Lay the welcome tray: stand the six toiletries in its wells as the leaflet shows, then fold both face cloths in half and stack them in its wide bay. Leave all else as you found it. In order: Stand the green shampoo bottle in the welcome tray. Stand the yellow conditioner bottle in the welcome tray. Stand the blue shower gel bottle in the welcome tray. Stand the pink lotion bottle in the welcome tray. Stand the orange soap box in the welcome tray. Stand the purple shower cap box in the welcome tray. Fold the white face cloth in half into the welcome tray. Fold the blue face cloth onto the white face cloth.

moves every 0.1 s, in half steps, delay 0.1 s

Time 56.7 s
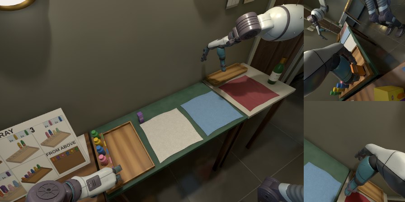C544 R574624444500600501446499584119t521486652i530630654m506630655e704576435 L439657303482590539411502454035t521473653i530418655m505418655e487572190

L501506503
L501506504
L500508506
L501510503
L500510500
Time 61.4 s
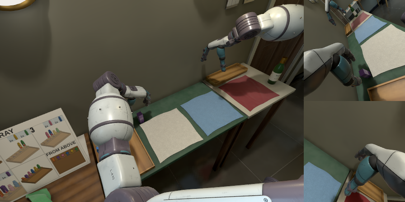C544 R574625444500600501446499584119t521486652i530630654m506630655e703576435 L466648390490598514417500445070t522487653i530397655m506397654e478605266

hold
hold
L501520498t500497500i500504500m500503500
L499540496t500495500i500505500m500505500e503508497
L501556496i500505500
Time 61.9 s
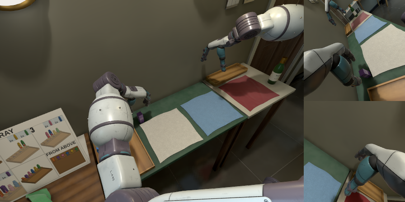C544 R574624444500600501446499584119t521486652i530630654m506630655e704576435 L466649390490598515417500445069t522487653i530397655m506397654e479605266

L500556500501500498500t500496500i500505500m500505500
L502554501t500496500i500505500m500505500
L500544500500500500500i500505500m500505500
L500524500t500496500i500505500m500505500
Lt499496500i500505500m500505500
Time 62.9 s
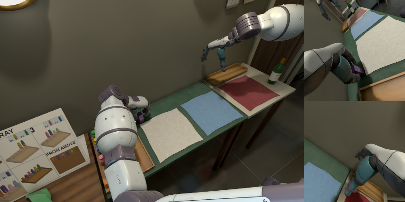C544 R574624444500600501446499584119t521486652i530630654m506630655e704576435 L466664390491598515417500445041t521475653i530413655m506413654e482610266

Lt500495500i500505500m500505500
Lt500495500i500505500m500505500
Lt500495500i500505500m500505500
Lt500495500i500505500m500505500
Lt500495500i500505500m500505500
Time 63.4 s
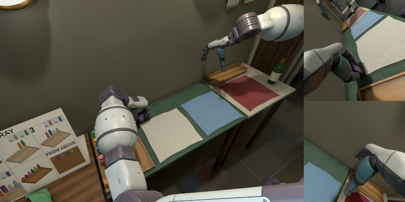C544 R574624444500600501446499584119t521486652i530630654m506630655e704576435 L466664390491598515417500445025t522467654i530422655m506421654e482610266

L499496497t500499500i500501500m499500500
L499478497t500493498i500503499m500500499
L496458492t501488497i500506498m500502499
L485448467500502500500t501484496i500509497m500504498
L474452437t501486496m500505498
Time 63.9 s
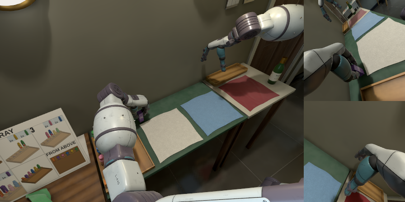C544 R574624444500600501446499584119t521486652i530630654m506630655e704576435 L465658388491598515417500445022t522465653i530423655m506422654e480607263

L464462417500504500500t501486496i500510497m500506498
L461472409e485470424
L460476406498504499500
L458476406498504499500
L460476406499504497500
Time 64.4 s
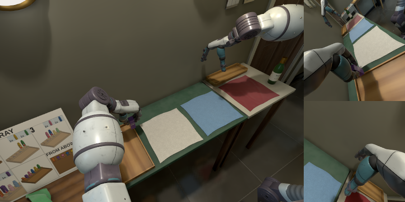C544 R574624444500600501446499584119t521486652i530630654m506630655e704576435 L455649366490598515415500447021t521464653i530424655m506423654e476600243

L460478406499504497500
L458476406498504499500
L458476406500504500500
L460476406498504499500e501456434
L460478406498504499500
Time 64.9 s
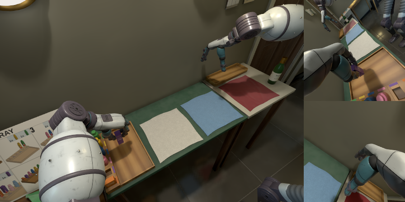C544 R574624444500600501446499584119t521486652i530630654m506630655e704576435 L445643343491598516413500450021t521464653i530424655m506423654e476593228

L460480406498504499500
L462490407498504499500
L466518424
L474550442500502500500
L486564469
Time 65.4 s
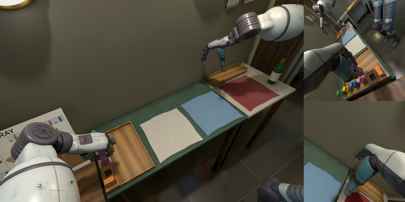C544 R574624444500600501446499584119t521486652i530630654m506630655e704576435 L435640319491598516412500453021t521464653i530424655m506423654e477583213

L495556492
L501542503
L502528501e499504504
L501514498
hold
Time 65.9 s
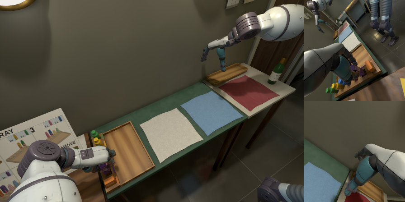C544 R574625444500600501446499584119t521486652i530630654m506630655e703577435 L433654315492598515411500454021t521464653i530424655m506423654e479587212

hold
hold
hold
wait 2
L497502497502500494500
L496504492506500489500
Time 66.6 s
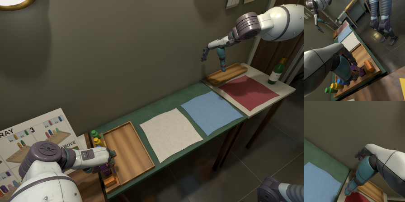C544 R574624444500600501446499584119t521486652i530630654m506630655e704577435 L433654315492598515411500454021t521464653i530424655m506423654e479586212

L498508495
L498512499501500496500
L501510503
L502508505
L502506505
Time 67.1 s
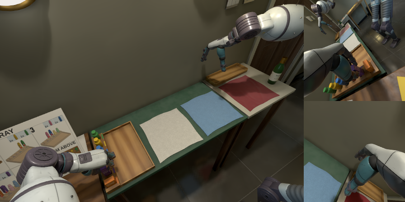C544 R574624444500600501446499584119t521486652i530630654m506630655e704577435 L433656315497598518412506454021t521464653i530424655m506423654e479589214

L502508505
L499510502
L500512500
L501508498
hold
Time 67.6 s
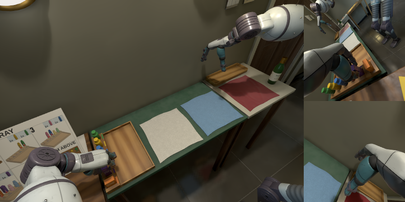C544 R574624444500600501446499584119t521486652i530630654m506630655e704577435 L433659315497598518412506454021t521464653i530424655m506423654e479590214

hold
hold
L498506499
L498514499499498502500
L500516500
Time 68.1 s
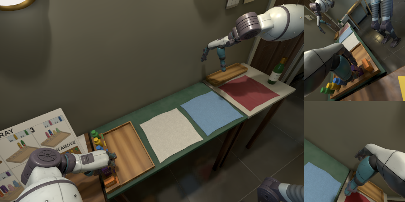C544 R574624444500600501446499584119t521486652i530630654m506630655e704577435 L433660315497598518412506453021t521464653i530424655m506423654e479590214

L500514500
L500508500
hold
hold
R491504484500492500500t500501501i500499501m500498500 L500502500t501490498i499508498m501504499
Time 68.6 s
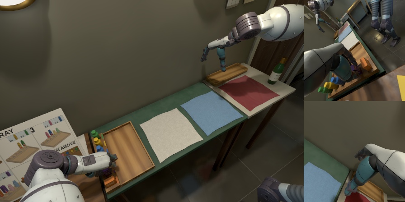C544 R574624444500600501446499584119t521486652i530630654m506630655e704577435 L433662315496598518412505453021t521464653i530424655m506423654e480591214

R481510463500484500500t500505501i500495501m500495500 Lt500496499i500503499m500501499
R470520442500476500500t500508501i500492501m500492500 Lt500501500i500499500m500499500
R460524428500470500500t500511501i500491500m500490500
R456528422500466500500t500512501i500495499m500489500 Li500499500m500499500
R455526420499464502500i500497498m500489500 L500496500t500501500i500499500m500499500
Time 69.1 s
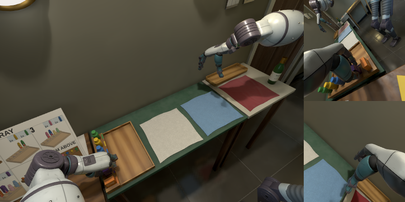C544 R566629431500600501430499572104t521495653i530618657m506621654e699580435 L433663315496598518412505453024t521466653i530422655m506422654e480591214

R456528418499464502500t500504499i500496499m500489500 L500474500t500503500i500497500m500497500
R456526418499464502500t500501498i500493499m500489500 L503450503t500507500i500491500m500492500
R456528418499464502500t500504499i500491500m500489500 L513428517t500509500i500488500m500489500
R455528420499464502500t500508500i500490500m500495500 L527424537498502499500t500510500i500488500m500488500
R457528420497464501500t500510500i500494500m500495500 L543450563496502499500t500511500i500489500m500489500e488498526
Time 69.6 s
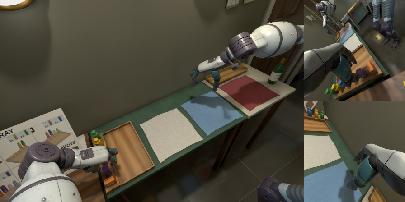C544 R554636410499600501411499545081t522505653i530608655m506603654e688588436 L435651317496598518412504453042t521474653i530412655m506412654e479588213

R457528420497464501500t500510500i500495500 L557486583495502496500t500511500i500490500m500489500e490518545
R455528420499464502500t500503500i500496500 L564506592495502496500t500506500m500493500
R453526419499464502500t500503500 L564510592494502498500
R455526420499466502500m500499500 L563512589494502498500
R457526420499466502500t500508499i500495499m500497499 L563512589494502498500
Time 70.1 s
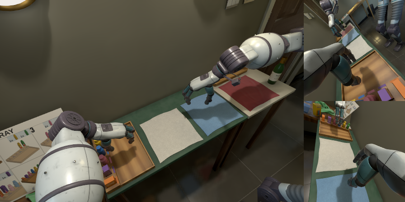C544 R541644388499600501401499513066t522514653i530600655m506600655e674595435 L451648339498599512411504454064t521485653i530400655m506400654e477593225

R457528418497464501500t500501500i501500500m500501500 L564512592496502499500
R455528420497464501500i500501500m500501500 L564512592496502499500e499528572
R455526420499464502500 L563514591496500499500e500526575
R455526420499464502500 L563514591496500499500e503526580
R457526420500466500500 L565514590495502496500
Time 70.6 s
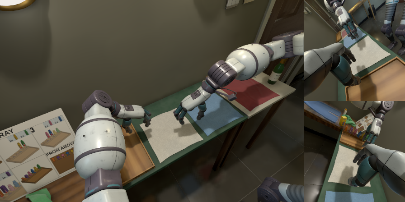C544 R529651367498600500402498480064t521516653i530600654m506600654e655601433 L468652363499600507411503455064t521485653i530400655m506400654e477602245

R459524425497468501500e426504488 L563512589495502496500
R467520439497474501500e436484496 L563512589496502499500
R477516458499480502500e447470504 L560512586496502501500
R489506479e470476506 L550506572
L537508550498500499500
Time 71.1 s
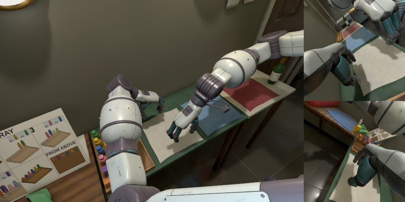C544 R520657351498600500410498457064t521516653i530600654m506600654e636599431 L485655386501600502410502457064t521485653i530400655m506400654e480608268

R500500500498500499500 L520502527
hold
hold
R500500500
hold
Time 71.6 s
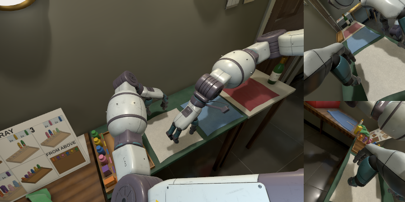C544 R520657350498600499410498457064t521516653i530600654m506600654e635598432 L489656391502600501410502457064t521485653i530400655m506400654e482609275

hold
hold
hold
R493516495e489490502 L508518503
R488532493500498500500e475478504 L516536508498498499500
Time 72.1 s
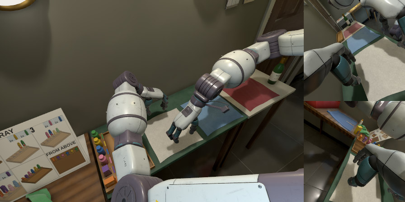C544 R520657351498600499410498457064t521516653i530600654m506600654e635598432 L489656391502600502410502457064t521485653i530400655m506400654e482609274

R481550493e464472504 L523554513
R481558495e467482498 L523558513501498498500
R487556495e474490497 L518556509
R494544498e481488499 L508544503
R501530498e490492498 L502530501
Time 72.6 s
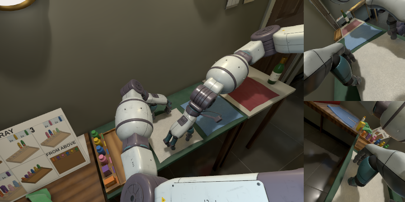C544 R516670349498600499410498456064t521516653i530600654m506600654e627593432 L494671393503600501410503456064t521485653i530400655m506400654e486614276

R500522500e499504497 L500522500
R500512500 L500512500
R502506501500498500500
hold
L500504500
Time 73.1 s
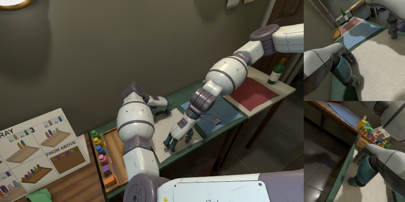C544 R516673349498600499411498455064t521516653i530600654m506600654e626592431 L494674393502600501410503456064t521485653i530400655m506400654e487616277

hold
Lt501499500
hold
Rt500502500i500498500m500499500 Lt501496500i500502500m500502500
Rt500505500i500495500m500495500 Lt500494500i500505500m500505500
R499504502 L501504498
Ri500495500m500495500 Li500505500m500505500
Rt500501500i500495500m500495500 Lt501500500i500506500m500505500
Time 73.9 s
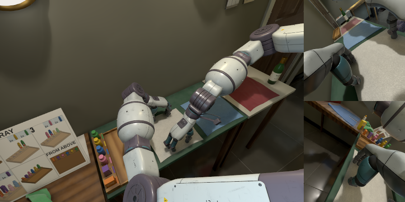C544 R516673349499600499411499455060t521517653i530597655m506597654e626592432 L494674393502600501410502456059t520484653i530404655m506404654e487616276

Ri500495500m500495500 Lm500505500
Ri500495500m500495500 Li500506500m500505500
Rt500501500i500495500m500495500 Li500506500m500505500
Ri500495500m500495500 Li500506500m500505500
Ri500495500m500495500 Li500506500m500505500
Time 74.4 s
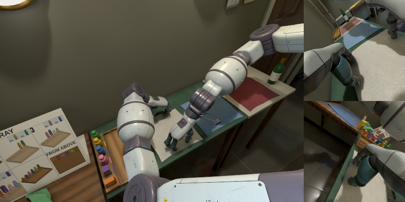C544 R516673349498600499411498455054t522516653i529590655m506591655e626592432 L494674393502600501410502456053t520485653i530412655m506411655e487616276

Ri500495500m500495500 Li500507500m500505500
Ri500495500m500494500 Li500507500m500505500
Ri500494500m500494500 Li500507499m500505500
Ri500494500m500494500 Li500508499m500506500
Ri500494500m500494500 Li500507499m500506499
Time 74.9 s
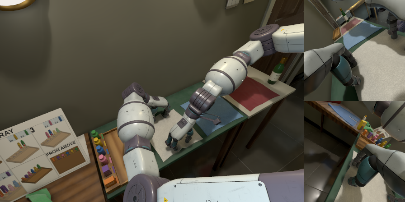C544 R516673349498600499411498455047t522516653i529583655m506584655e626592432 L494674393502600501410503456045t520485653i530421655m506418655e487616276

Ri500493500m500494500 Lm500506500
Ri500493500m500494500 Li500505500m500506500
Ri500492499m500494499 Li499505500m500505500
Ri500491499m500494499 Lm500506499
Ri500491499m500494500 Li500506499m500506499
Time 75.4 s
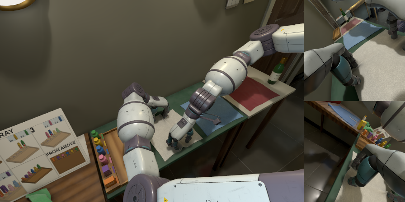C544 R516673349498600499411498455040t522516653i529576655m506575655e626592432 L494674393502600501410503456037t520485653i530428655m506425655e487616276

Rm500495500 Li500506500m500505500
Ri500492499m500495500 Lm500505500
Ri500493500m500494500 Li500506500m500505500
Ri500493500m500494500 Li500507499m500506500
Ri500492499m500494500 Lm500506500
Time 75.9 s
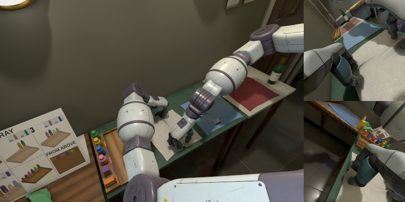C544 R516673349498600499411498455031t522516653i529568656m506568655e626592432 L494674393502600501410503456031t521485653i530434656m506433655e487616276

Rm500493499 Lm500506500
Rt500518499i500490497m500496498 Lt501486500i499507498m500502499
Rt501528496i499486495m501494496 Lt502475497i499512495m501505496
Rt502536492i499482492m501492495 Lt503465494i499517493m501508495
Rt502530492m501491496 Lt502469493i499515493m501510496
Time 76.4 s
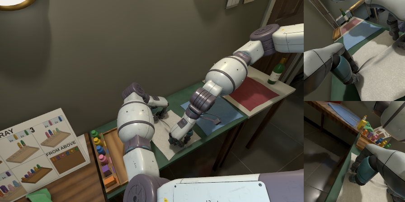C544 R516674349498600499411498455006t522530653i529554652m506560653e626592432 L494674393502600501410503456008t522471653i529445652m506439653e487616276

Rt502525493
R499500502t502525493m500496499 L501502498t501476493
R499496504t502525493 L501498498t502475493
R499488504t502526493i499488494 L501490498
R499482502 L500482500t502475493
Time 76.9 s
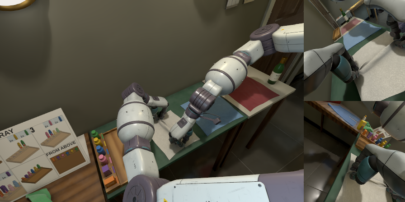C544 R516673350498600499411498455000t521534652i529555652m506554651e626592432 L494674393502600501410503456000t522465652i530444652m506444652e487616276

R500474500 L500474500
R501470498t502525493 L500470500
R501476498t502525492 L500474500
R500484500 L500484500
R500492500 L500494500
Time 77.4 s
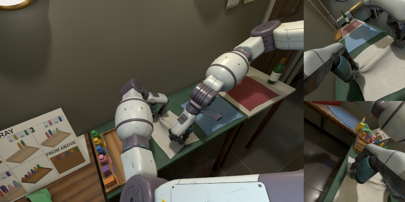C544 R516667350498600499411498455000t522536653i531557653m506555651e626589433 L494667393503600501410503456000t522464653i530443653m506443653e486614276

hold
hold
hold
R496476499 L504476501
R492452497 L508450503
R489430494 L509426505499500502500
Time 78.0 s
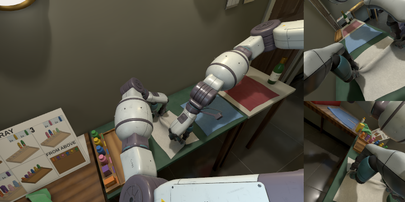C544 R516664350498600499411498455000t522536653i531557653m506555651e626587434 L494665393503600501410503455000t522464653i530443653m506443653e485614276

R484426490 L506422502
R462432482500502500500 L479430492498504499500e478466503
R439452475500504500500 L449452477498510499500
R426482469501506498500 L423482465498512499500
R419500466500506500500 L411502459500512500500
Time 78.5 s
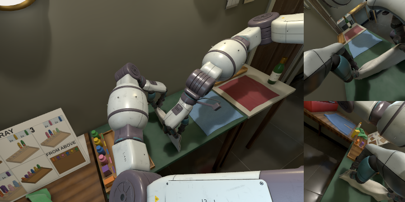C544 R505647345498600499410498457000t522536653i531557653m506555651e613579432 L489647391502600501409502460000t522464653i530443653m506443653e479605275

R417508465500506500500 L407510457500512500500
R419510466500506500500 L409508458500514500500
R423508465499506502500 L412508461497514501500
R425510466501506503500 L414510460497512501500
R427508467501504503500 L422508463e486474497
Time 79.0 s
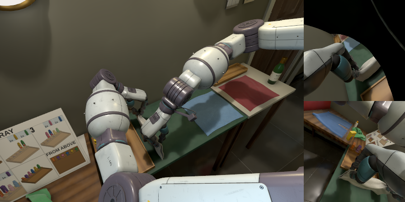C544 R484649336499600498408498462000t522536653i531557653m506555651e594582420 L465649380503600500404503471000t523463653i530443653m506443652e476600274

R430508466 L426506462t501476492
R435512463 L434510465
R438518465 L440516467
R445526469 L445524471
R452534474 L452532474
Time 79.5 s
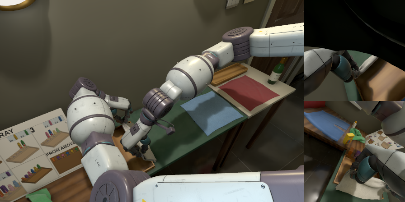C544 R467651328499600499407498463000t521536653i531557653m506555651e582583409 L448651371503600500404503472000t523463653i530443653m506443652e474596274

R461540479 L461538479
R468542484 L468540482
R474544488 L475542487
R481544489 L479542488
R486532493 L476532489
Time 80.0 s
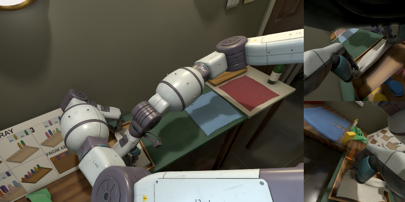C544 R457661323499600499407498463000t521536653i531557653m506555651e574587398 L437661366503600500404503472000t523463653i530443653m506443652e475597276

R489520494 L474520488
R494510498 L484508492
hold
hold
Rt502523494i498487494m501498499 L500498500t501478493i498513493
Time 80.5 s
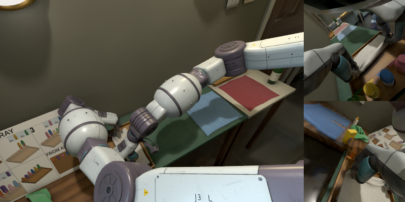C544 R454666322498600499407498463000t521536653i531557653m506555651e573590395 L433666363502600500404502472000t523463653i530443653m506443652e475597278

R502498501t501514497i499500499m500509502 L498498499t500487496i499500499m500493500
Rt500494500i500524503m499524503 L496498499t499507500i500474504m499472503
Rt500480501i501538502m499545505 L496500499t498521501i499463503m499459502
Rt500475501i500538500m500535502 L496500499t499526502i499465501
Rt500483500i500522499m501520499 L496500499t499517501i499483499
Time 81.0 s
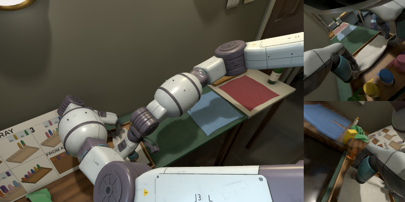C544 R455666322498600499407498463025t521532653i530576656m505578655e573590395 L432666363502600500404502472027t522468652i531423656m505419655e475597278

R502500501i500510499m500506498 Lt500506500i499489499m501493500
R502496501t501499500i500503500 L498496499i500495499
R506478502m500502500 L500478500
R511456506 L506454502
R530436517t500501500 L523434508e488482474
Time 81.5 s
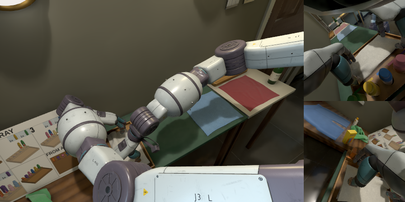C544 R455664322498600499407498463065t521515653i530600655m506600655e573589396 L432664363502600500404502472064t521485653i530401655m506400655e475596278

R552430526 L542432520
R575450538 L565452532500498500500
R590478546e569496572 L584480544501496498500
R597498550499498497500e578506571 L593498549501496498500
R598504551499496497500 L593502549501496498500
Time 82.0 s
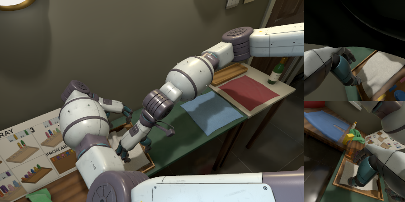C544 R471651329497600499407497463064t522516653i530600655m506600655e584583411 L445651369501600500404501471064t521485653i530400654m506400655e474595272

R598506551 L595504548501496498500
R599504549 L595504548e514522509
R600504547501498498500 L593504549501496498500
R599504549 L593504549501496498500
R598506551499498497500 L595506550501496498500
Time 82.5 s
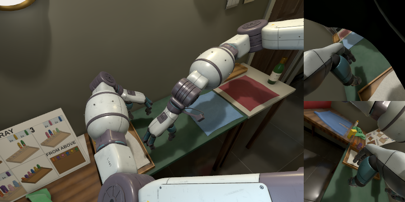C544 R499651343496600500408497461064t522516653i530600655m506600655e613583430 L472651383501600500406501467064t521485653i530400654m506400655e478603275

R598506551499498497500 L594504547503496499500
R599504549 L594502547503496499500
R599504549499498497500 L594502547e517518530
R599504549 L593502549501498498500e517516534
R598504551501498498500 L591502548500496500500
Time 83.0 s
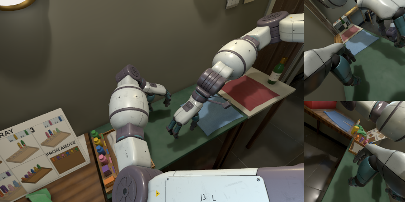C544 R523652354497600499408497460064t522516653i530600655m506600655e635581439 L495652394501600500407501464064t521485653i530400654m506400655e482608280

R599506549 L594504547500496500500
R599506549499498497500 L594504547503496499500
R599504549499498497500 L593502549503496499500
R597502550 L594502547500496500500
R598504551501498498500e613458499 L591502548500496500500
